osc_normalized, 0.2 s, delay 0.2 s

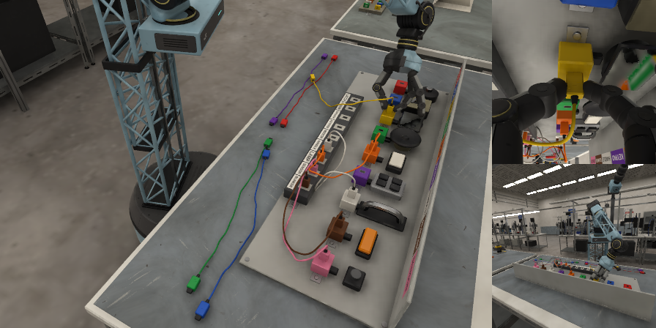R 810 -119 75, -8 -49 -86, 97 -24 4, 12, tips 0 -18 174, 30 95 176, 0 17 177, -30 95 176. Base. Camera 528 -1200 773, -13 71 -69, 98 18 0

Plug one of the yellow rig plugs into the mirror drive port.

[0.001, -0.001, 0.002, 0.000, 0.000, 0.000, 0.82, 0.000, -0.010, 0.003, 0.000, 0.000, 0.000, 0.000, 0.013, 0.006, 0.000, 0.000, 0.000, 0.000, 0.000, 0.000]
